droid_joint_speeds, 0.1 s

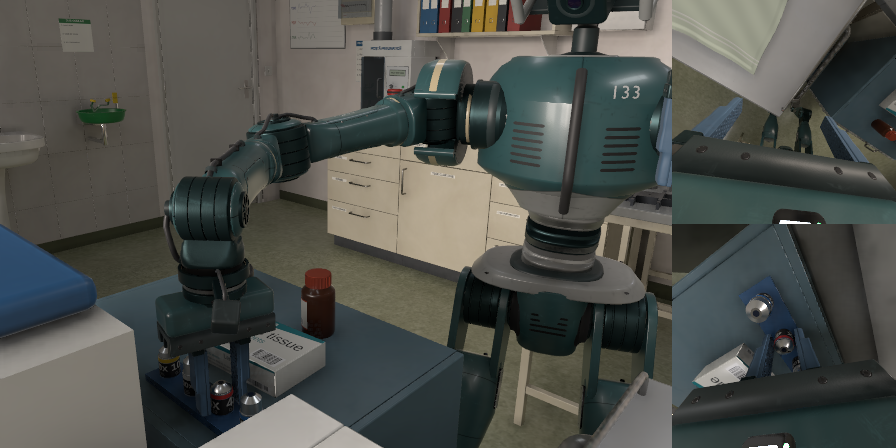R joints 81 37 -81 57 82 -89 -35, 599 -319 27, 1 0 -100, 81 -59 1, 30. L joints 126 27 -105 80 -59 98 -129, 484 133 284, 0 0 -100, 0 -100 0, 110. Torso joints 429. Base. Camera 1029 -10 381, -88 -36 -30, -38 92 0

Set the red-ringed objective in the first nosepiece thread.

[0.00, 0.00, 0.00, 0.00, 0.00, 0.00, 0.00, 0.82, 0.00, 0.00, 0.00, 0.00, 0.00, 0.00, 0.00, 0.00, 0.000, 0.000, 0.000, 0.00]
